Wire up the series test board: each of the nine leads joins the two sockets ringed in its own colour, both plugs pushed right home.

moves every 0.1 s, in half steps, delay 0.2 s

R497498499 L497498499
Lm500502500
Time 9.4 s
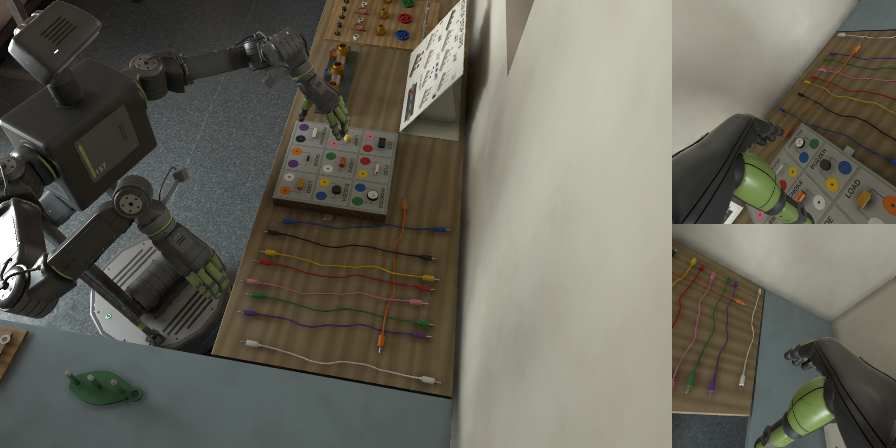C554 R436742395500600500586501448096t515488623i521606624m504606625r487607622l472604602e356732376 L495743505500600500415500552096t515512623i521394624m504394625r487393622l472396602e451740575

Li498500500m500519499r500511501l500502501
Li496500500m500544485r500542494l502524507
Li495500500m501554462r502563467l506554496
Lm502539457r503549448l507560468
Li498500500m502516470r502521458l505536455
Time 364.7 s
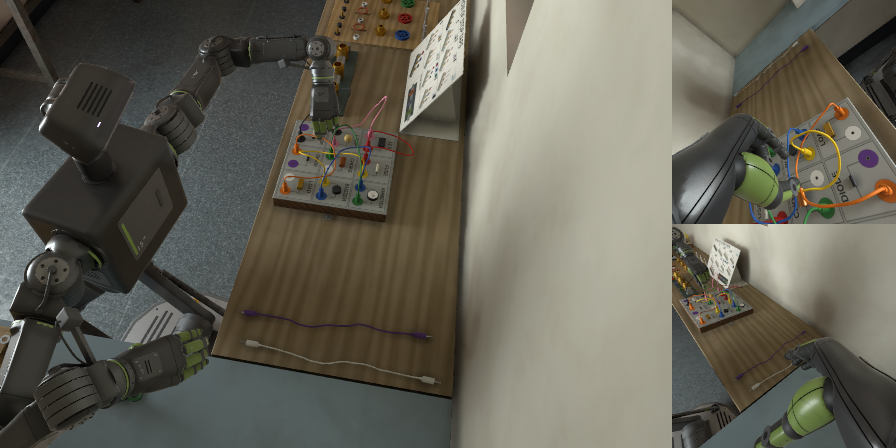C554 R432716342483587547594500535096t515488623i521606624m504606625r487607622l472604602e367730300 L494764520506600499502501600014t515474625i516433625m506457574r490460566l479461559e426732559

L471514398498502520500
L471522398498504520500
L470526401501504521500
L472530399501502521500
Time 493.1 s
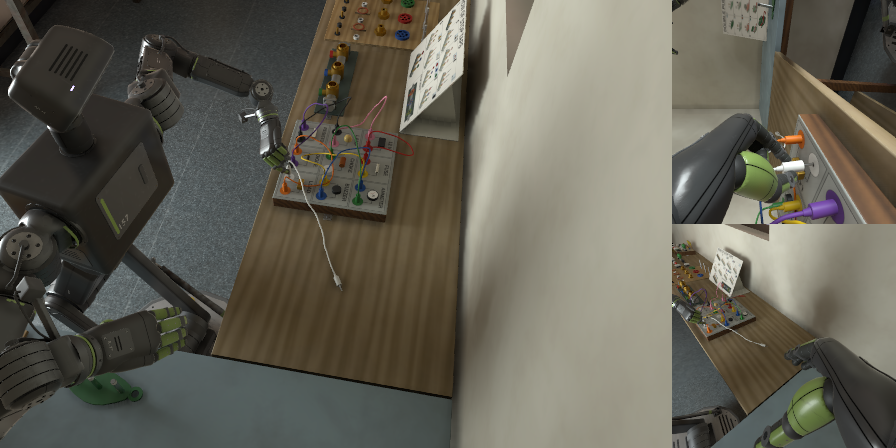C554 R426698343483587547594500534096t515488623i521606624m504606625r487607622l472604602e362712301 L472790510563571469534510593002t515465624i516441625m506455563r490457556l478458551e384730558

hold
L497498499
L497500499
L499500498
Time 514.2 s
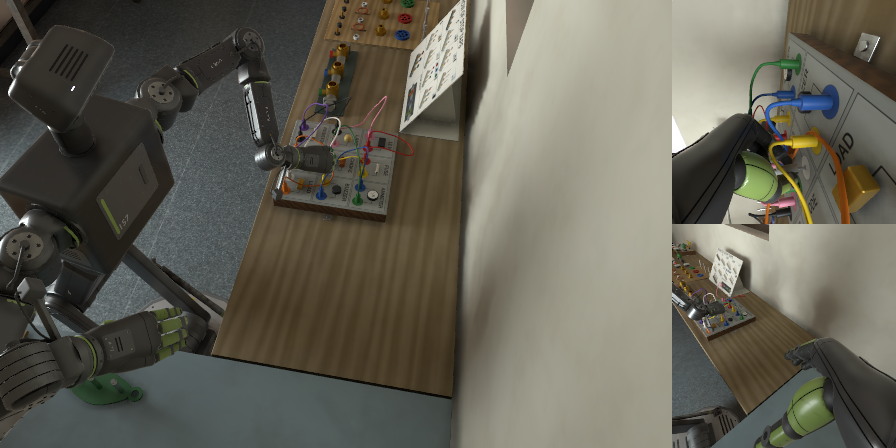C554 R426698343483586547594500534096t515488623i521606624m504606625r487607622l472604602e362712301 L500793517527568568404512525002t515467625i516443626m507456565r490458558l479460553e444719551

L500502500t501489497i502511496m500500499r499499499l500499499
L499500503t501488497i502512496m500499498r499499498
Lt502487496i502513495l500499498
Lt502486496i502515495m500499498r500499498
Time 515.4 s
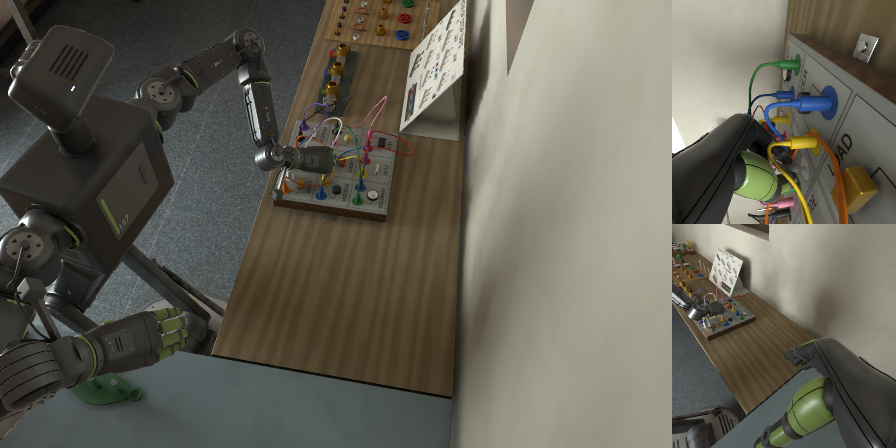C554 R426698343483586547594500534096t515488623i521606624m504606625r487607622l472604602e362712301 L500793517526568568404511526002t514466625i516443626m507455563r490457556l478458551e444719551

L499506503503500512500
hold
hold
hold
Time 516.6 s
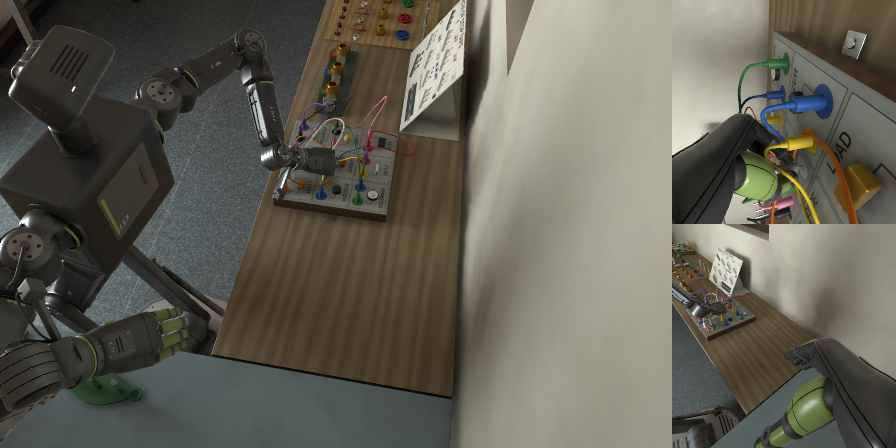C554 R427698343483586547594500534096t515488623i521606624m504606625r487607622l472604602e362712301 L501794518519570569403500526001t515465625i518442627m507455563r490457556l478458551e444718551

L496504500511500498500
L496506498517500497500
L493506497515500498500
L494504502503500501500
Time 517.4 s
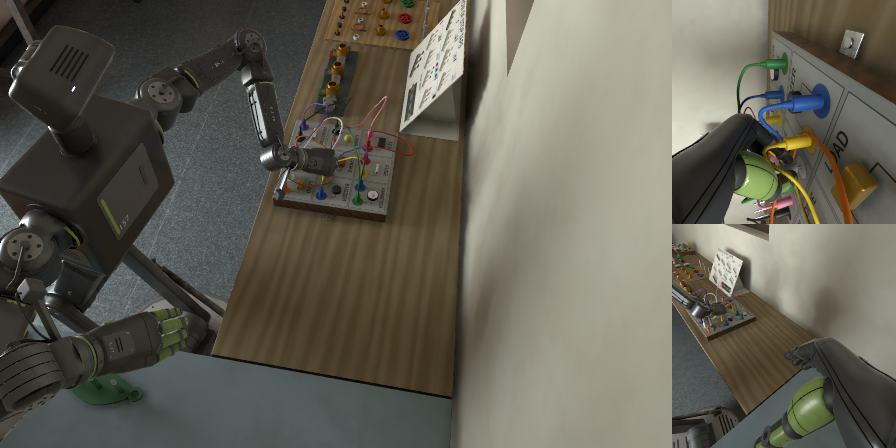C554 R426698343483586547594500534096t515488623i521606624m504606625r487607622l472604602e362712301 L501795517519569570403500526001t515464624i518442627m507455563r490457556l478458551e445719550

L496504500508500497500
hold
L497502502503500501500
hold
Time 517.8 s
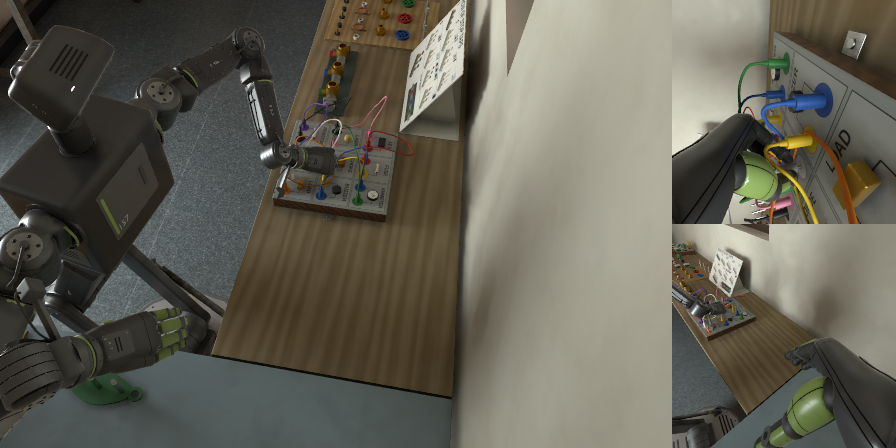C554 R427698343483586547594500534096t515488623i521606624m504606625r487607622l472604602e362712301 L501795517519569570403500526001t515464624i518442627m507455563r490457556l478458551e444719550

hold
hold
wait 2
L497494507484498505500t501487496i501517494
L498486508470498509500t501493497i500509496m500501504r500501502l500500501
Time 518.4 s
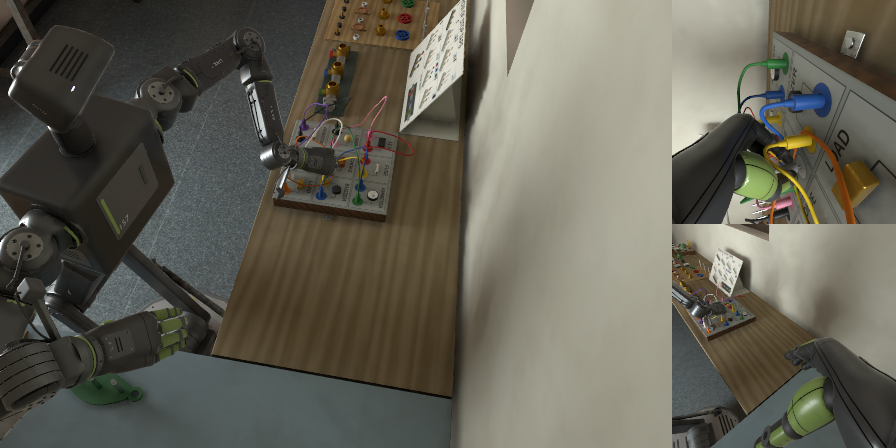C554 R426698343483586547594500534096t515488623i521606624m504606625r487607622l472604602e362712301 L501795518519569570404500526001t515464624i518442627m507455563r490457556l478458551e444719550

L498480511464500511500t500501499i499500498m499500506r500501505l501502505
L499478510464500511500t499504500i499495499m499502508r500502505l501502507
L500474512463500509500t498505500i498495499
L502474511461498510500m500501504r500500502l500501504
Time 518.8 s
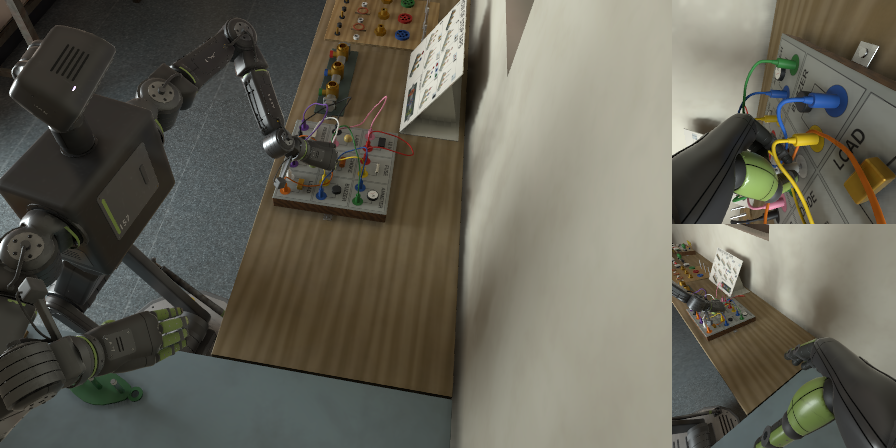C554 R427698343483586547594500534096t515488623i521606624m504606625r487607622l472604602e362712301 L500794518515581556403499526002t516465624i517441626m507456567r490458559l478459553e437714555

L501476509461498510500r500500502l500500502
L502482506466500510500t500500501m500499502r500500502l500500501
L502488506479500504500t500499500r500500502
Li500501500m500500501r500500502
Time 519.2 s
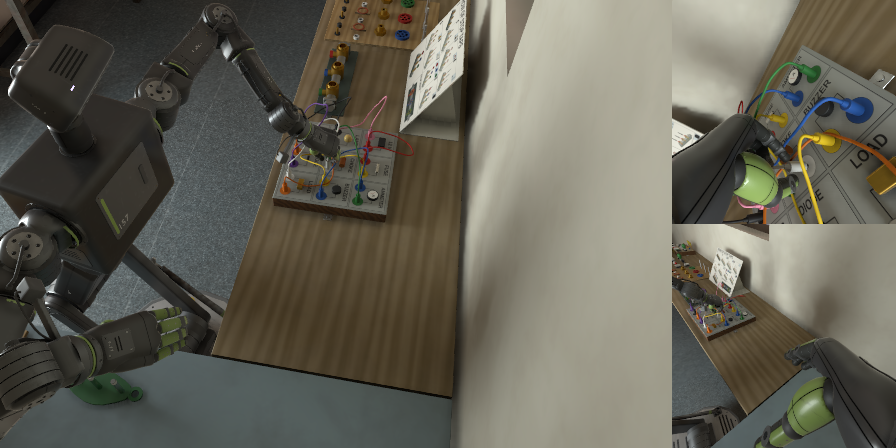C554 R426698343483587547594500534096t515488623i521606624m504606625r487607622l472604602e362712301 L500789519508595531403500525008t515470624i515437625m506457573r490459563l478461559e426708560

L498498501498500501500i500501500
Lr500501501
hold
hold
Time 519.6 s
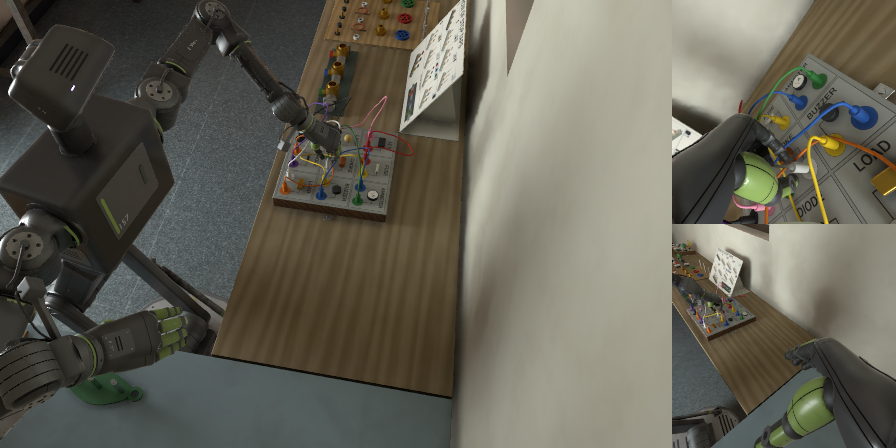C554 R426698343483587547594500534096t515488623i521606624m504606625r487607622l472604602e362712301 L500788519506597522403500525007t515469624i515437625m506457574r490459565l478461560e423706560

L496498498t500496500i500504500
hold
L498496497t500496500i500504500
Lt500496500i500504500
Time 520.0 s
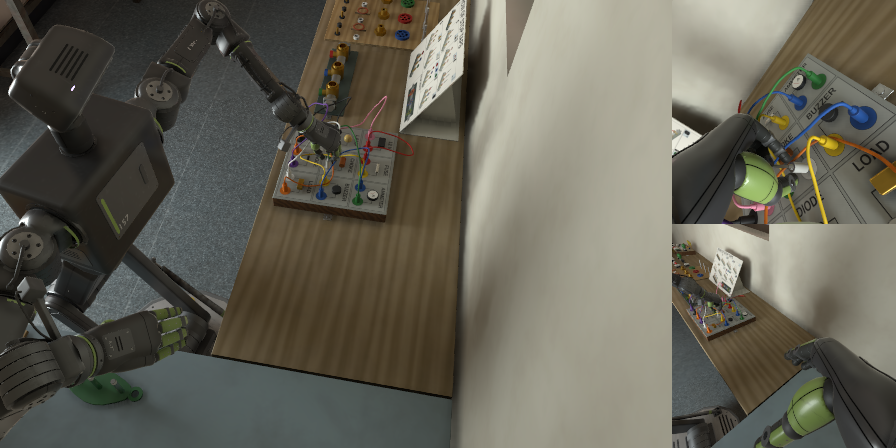C554 R426698343483587547594500534096t515488623i521606624m504606625r487607622l472604602e362712301 L500788519505597522403500525004t515467624i515439625m506457574r490460566l478461560e423706560

L499500498t501496499i501504499m500500499
L500502500t500498500i500502500m500499500
L498506501t500495498i501506498m500500499r500500499l501500499
L498510501t501490496i502511496m500500497r500500497l501500497
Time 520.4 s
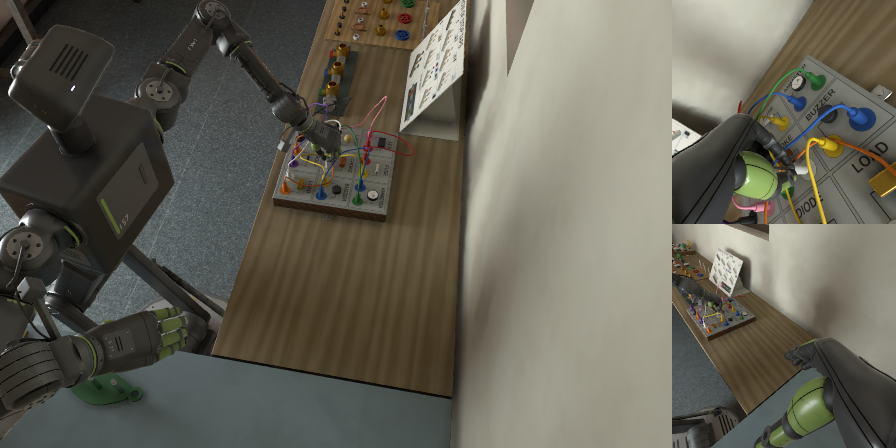C554 R426698343483587547594500534096t515488623i521606624m504606625r487607622l472604602e362712301 L500788519506597522403500526000t515462624i516444625m506457574r490460566l478461560e423706560

L498512501t501493498i501507498
L497516502500500500500t501492498i501508498m500500497r500500497l501500497
L497520502t501491497i501510496m500500497r500500497
L496522505t502488496i502512495m500500497l500500498
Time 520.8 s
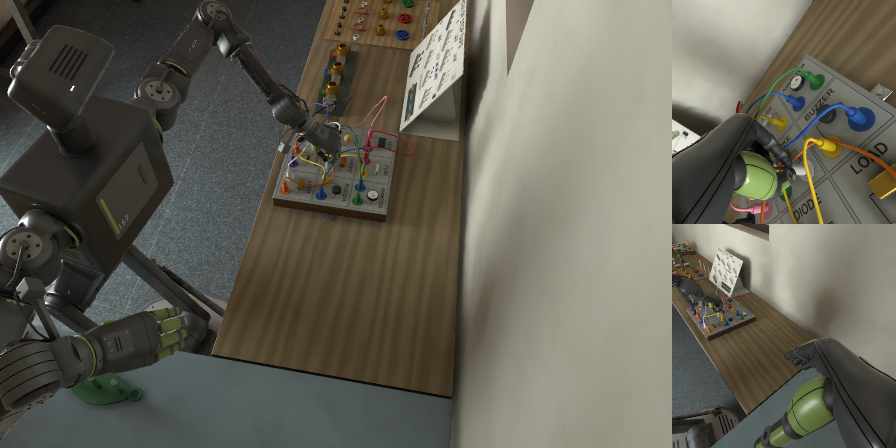C554 R426698343483586547594500534096t515488623i521606624m504606625r487607622l472604602e362712301 L501789518507597522403501526000t514461623i516446625m506456571r490460563l479461557e424707560

L496526505t502487496i502512495m500500497r500500497l500500498
L496526505t503485494i503514494m500500497l500500498
L494526506t503484494i503515494m500500497r500499497l500499498
L495528508m500500497l500499498
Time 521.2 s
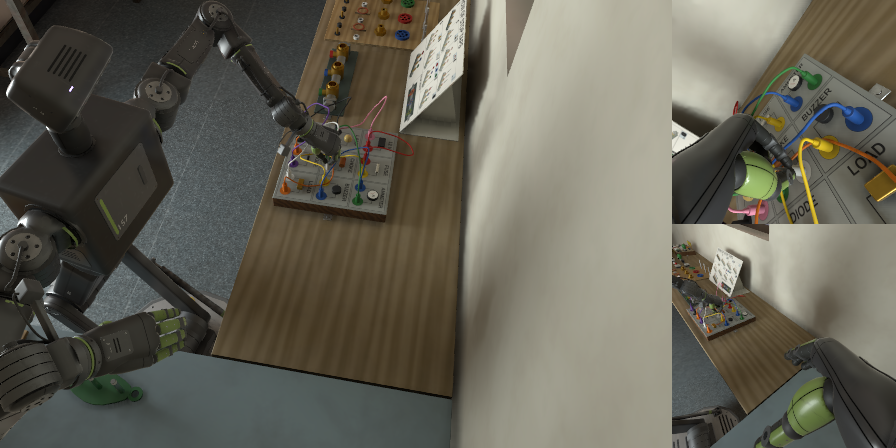C554 R426698343483586547594500534096t515488623i521606624m504606625r487607622l472604602e362712301 L501791518507597522403501526000t514461623i516446624m506456568r490460560l479461554e425707560

Lm500500497
Lm500499498r500499499l500499499
hold
hold
L497516507t502488496i501512495
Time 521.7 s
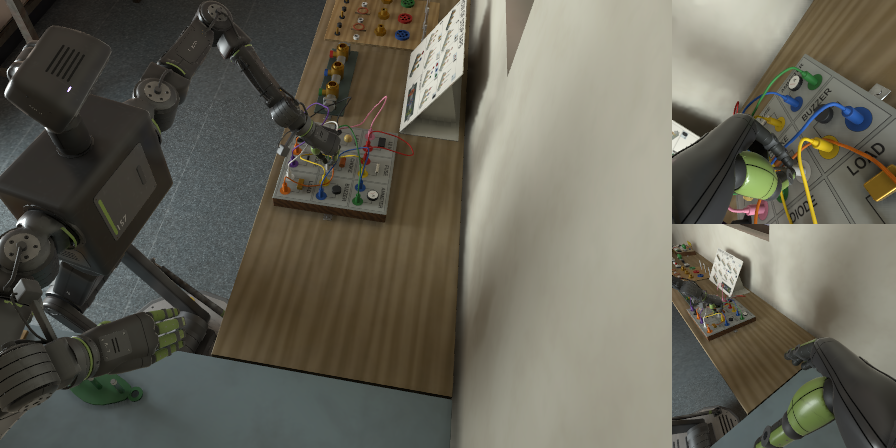C554 R426698343483586547594499534096t515488623i521606624m504606625r487607622l472604602e362712301 L501791518508597522403502526000t515460623i518446625m506455563r490459557l478459552e425707560

L495506508t501501499i499498499m500501504r500500503l501501502
L497496507t500517501i498483501m500499507r499499505l501502506
L498486504t500523501i497478501m500501510r500501507l500501504
L496476493t500520501i497478500r500500504
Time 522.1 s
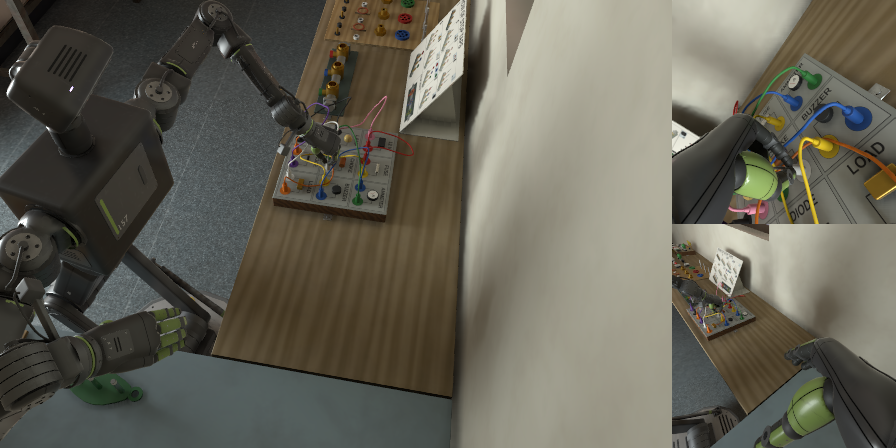C554 R426698343483587547594500534096t515488623i521606624m504606625r487607622l472604602e362712301 L500791518506597522403501526000t515461623i518444624m506456566r490459559l479460553e425707560

L493468481t500510500i499490500r500500502l500500502e493502504
L491456478t500503500i500498500r500500502e489506505
L493442481e483498503
L494428487l500500502
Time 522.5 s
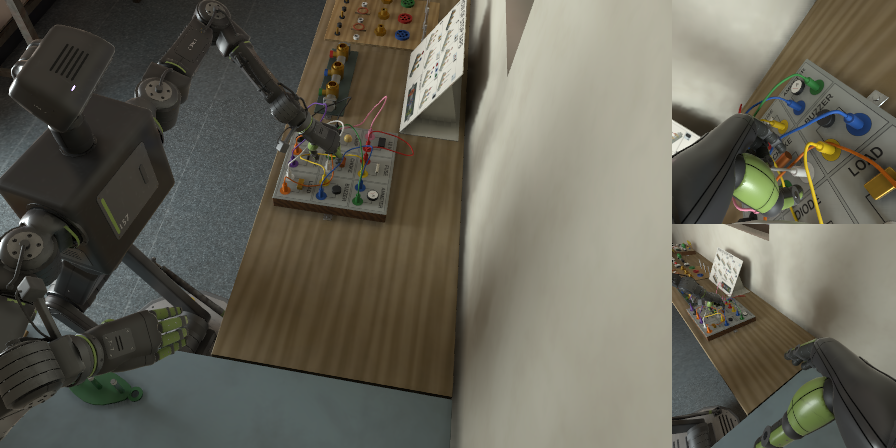C554 R426698343483587547594500534096t515488623i521606624m504606625r487607622l472604602e362712301 L499785516506597522403500526029t515483624i515422625m506456574r490459564l478460557e423707560

L493418493r500501501
L487418491
L481424488
L477432486
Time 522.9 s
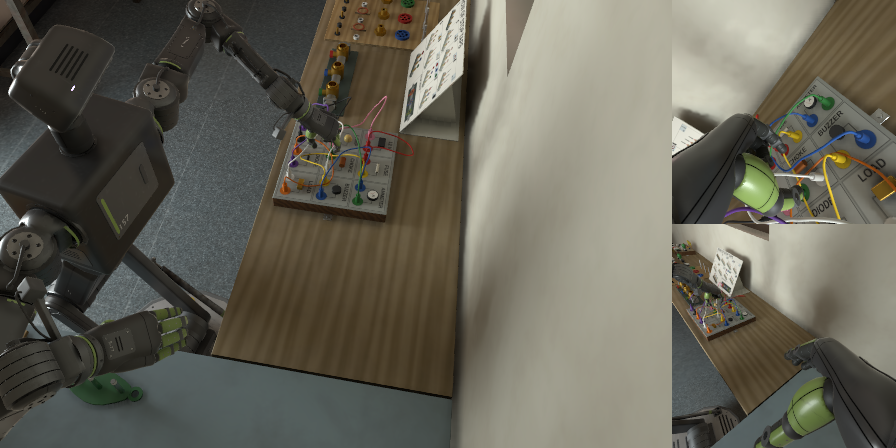C554 R426698343483587547594500534096t515488623i521606624m504606625r487607622l472604602e362712301 L498769513506597522403500526029t515484624i515423625m506456574r490460566l478461559e419706561

L477440486
L480450487
L481460488
L485470491
